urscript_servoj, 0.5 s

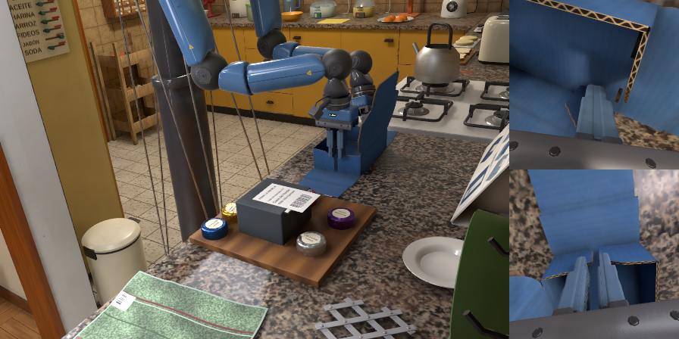R joints -18 10 89 0 -98 -72, 475 -86 61, 0 0 -100, -100 -1 0, 14. L joints -7 0 90 19 -69 4, 500 91 30, 32 -35 -88, 5 93 -36, 0. Torso joints 841. Base. Camera 921 -1085 542, -52 74 -43, 83 55 -8
servoj([-0.3154, 0.1664, 1.5504, 0.0020, -1.7139, -1.2617]) # right
rq_move(216) # right
servoj([-0.1295, -0.0059, 1.5774, 0.3386, -1.1986, 0.0718]) # left
rq_move(255) # left
set_torso([0.841])
set_base([0.000, 0.000, 0.0000])

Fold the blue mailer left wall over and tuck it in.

servoj([-0.3122, 0.1680, 1.5246, 0.0037, -1.6955, -1.2644]) # right
rq_move(211) # right
servoj([0.1206, 0.0324, 1.5236, 0.5060, -1.3691, -0.1678]) # left
rq_move(146) # left
set_base([0.000, 0.000, -0.0004])
